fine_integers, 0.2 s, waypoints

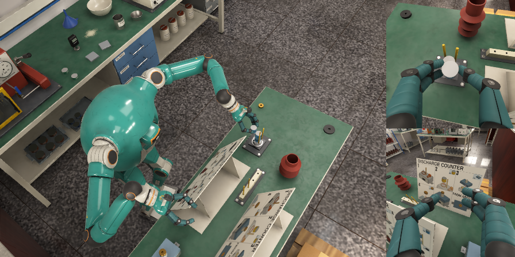R 519 -344 337, 89 13 -44, 15 -99 1, 42, tips 0 -30 145, 12 30 147, -12 29 146. L 599 236 140, 68 -6 -73, -12 -99 -3, 25, tips 0 21 145, 12 -20 146, -12 -21 146. Base. Camera 783 -717 1531, -28 50 -82, 92 38 -8
51909,-34386,33662,-25958,-1980,-16249,4246,0,-3021,14527,1152,2956,14675,-1151,2913,14646,59890,23613,13997,28992,-1940,11546,2507,0,2130,14533,1151,-2036,14613,-1151,-2138,14648,0,0,0

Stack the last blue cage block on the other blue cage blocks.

51897,-34390,33656,-25957,-1978,-16248,4220,0,-3072,14527,1152,2965,14669,-1152,2922,14640,60687,23628,13987,29142,-2003,11394,1053,0,1107,14216,1151,-1262,14356,-1151,-1251,14363,-2,1,0
